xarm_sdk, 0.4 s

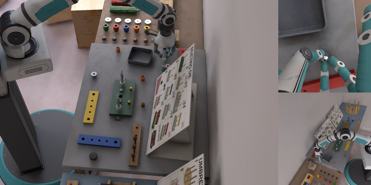R 711 -34 23, 0 0 -100, 100 -10 0, 11, tips 0 -13 147, 103 -34 138, 9 11 147, -8 11 147, -104 -33 137. Base. Camera 191 -1216 1346, 19 59 -79, 95 -31 0
arm.set_servo_cartesian([711.4, -34.4, 22.9, -180.0, 0.0, 84.5])
arm.set_gripper_position(62)
arm.move_thumb(0.0, -13.4, 146.8)
arm.move_index(103.3, -33.5, 137.5)
arm.move_middle(8.9, 11.2, 146.8)
arm.move_ring(-7.9, 11.0, 146.7)
arm.move_little(-103.9, -33.5, 136.5)
base.move(0.0, 0.0, 0.0)

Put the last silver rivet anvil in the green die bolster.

arm.set_servo_cartesian([704.2, -39.1, 47.2, -180.0, 0.0, 84.2])
arm.set_gripper_position(0)
arm.move_thumb(0.0, -5.0, 142.5)
arm.move_index(99.3, -32.2, 140.8)
arm.move_middle(4.7, 5.8, 143.2)
arm.move_ring(-3.7, 4.1, 143.2)
arm.move_little(-93.0, -30.2, 142.9)
